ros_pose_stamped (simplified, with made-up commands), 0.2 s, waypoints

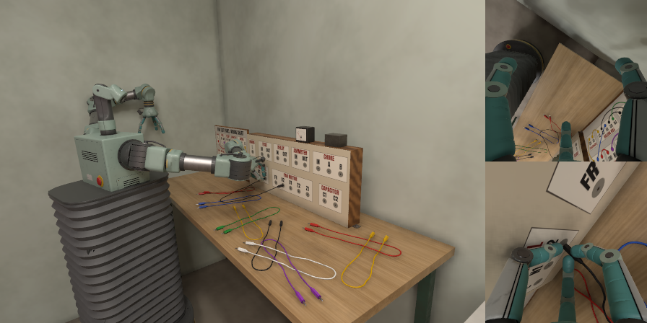R 606 -364 908, 62 -22 -75, -71 25 -66, 12, tips 0 -14 145, 10 11 144, -9 9 144. L 443 335 1151, 5 5 -100, 74 67 7, 142, tips 0 82 147, 71 -41 147, -71 -41 147. Base. Camera -494 -1161 1330, 74 62 -24, 63 -77 -6
right_pose: {position: {x: 0.6057, y: -0.3639, z: 0.9078}, orientation: {x: -0.541, y: 0.765, z: -0.286, w: 0.202}}
right_gripper: {position: 0.0120}
right_thumb: {thumb_x: 0.0000, thumb_y: -0.0140, thumb_z: 0.1453}
right_index: {index_x: 0.0105, index_y: 0.0105, index_z: 0.1437}
right_middle: {middle_x: -0.0091, middle_y: 0.0094, middle_z: 0.1438}
left_pose: {position: {x: 0.4425, y: 0.3351, z: 1.1510}, orientation: {x: 0.405, y: 0.913, z: 0.032, w: 0.012}}
left_gripper: {position: 0.1421}
left_thumb: {thumb_x: 0.0000, thumb_y: 0.0820, thumb_z: 0.1466}
left_index: {index_x: 0.0711, index_y: -0.0410, index_z: 0.1465}
left_middle: {middle_x: -0.0711, middle_y: -0.0410, middle_z: 0.1465}
base: {forward: 0.0000, left: 0.0000, turn_left: 0.000}

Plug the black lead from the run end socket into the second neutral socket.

right_pose: {position: {x: 0.6019, y: -0.3598, z: 0.9075}, orientation: {x: -0.542, y: 0.764, z: -0.286, w: 0.202}}
right_gripper: {position: 0.0186}
right_thumb: {thumb_x: 0.0000, thumb_y: -0.0188, thumb_z: 0.1468}
right_index: {index_x: 0.0119, index_y: 0.0135, index_z: 0.1445}
right_middle: {middle_x: -0.0084, middle_y: 0.0127, middle_z: 0.1435}
left_pose: {position: {x: 0.4438, y: 0.3366, z: 1.1494}, orientation: {x: 0.406, y: 0.913, z: 0.032, w: 0.012}}
base: {forward: -0.0001, left: 0.0000, turn_left: -0.001}
